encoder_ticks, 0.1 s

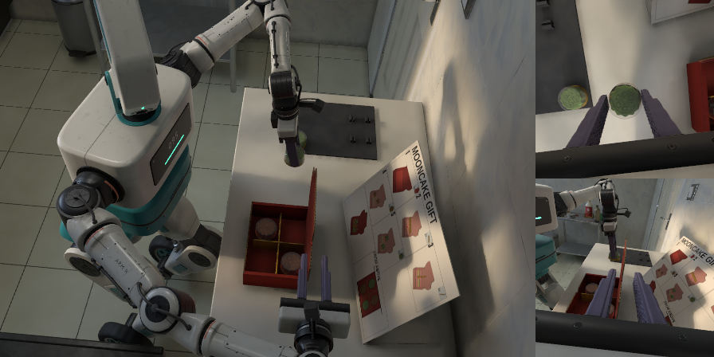R joints 89 31 -63 30 145 -111 -82, 554 -180 275, -25 93 -26, 97 26 0, 30. L joints 126 54 -114 127 99 -82 85, 393 229 105, 18 7 -98, 27 -96 -2, 56. Torso joints 256. Base. Camera 613 -734 1256, -18 58 -79, 94 34 4
3063,2400,1327,2394,3699,791,1113,30,3485,2659,747,3496,3171,1112,3013,56,256,0,0,2048

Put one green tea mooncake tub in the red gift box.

3063,2400,1327,2393,3699,790,1113,30,3456,2531,773,3445,3189,1147,3085,51,256,0,0,2048
